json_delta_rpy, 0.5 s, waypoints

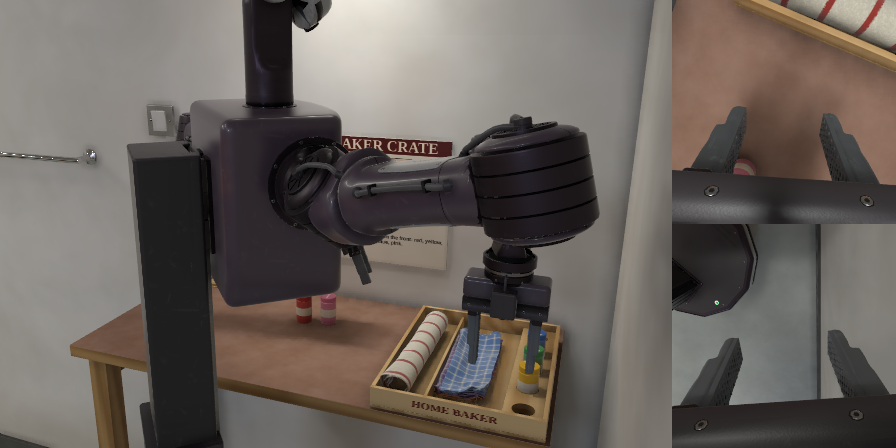R 301 -268 241, -1 0 -100, 75 -66 -1, 66. L 353 332 148, 32 -15 -94, -42 -91 0, 56. Base. Camera -194 -948 672, 33 90 -28, 94 -35 0

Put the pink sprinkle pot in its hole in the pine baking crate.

{"right": {"position": {"x": 0.2, "y": -0.1, "z": 0.0}}, "left": {"position": {"x": -72.8, "y": 82.9, "z": -25.8}, "rotation": {"roll": 2.1, "pitch": 4.4, "yaw": -4.2}}, "base": {"forward": -0.1, "left": 0.0, "turn_left": 0.0}}
